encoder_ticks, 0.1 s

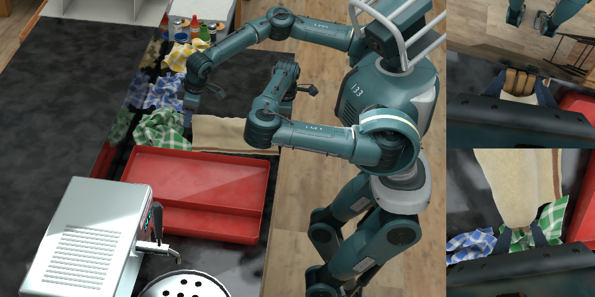R joints 99 8 -104 59 96 -76 48, 606 -37 50, 18 1 -98, -4 100 0, 39. L joints 97 7 -94 110 96 -85 105, 315 -48 45, 0 1 -100, -4 100 1, 59. Torso joints 418. Base. Camera 285 1518 1359, 10 -74 -67, -99 -14 1
3171,2136,860,2716,3144,1181,2595,39,3155,2126,974,3296,3135,1081,3238,59,418,0,0,2048

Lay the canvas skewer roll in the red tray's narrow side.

3184,2132,851,2710,3165,1179,2586,30,3162,2130,984,3296,3145,1075,3240,51,419,0,0,2048
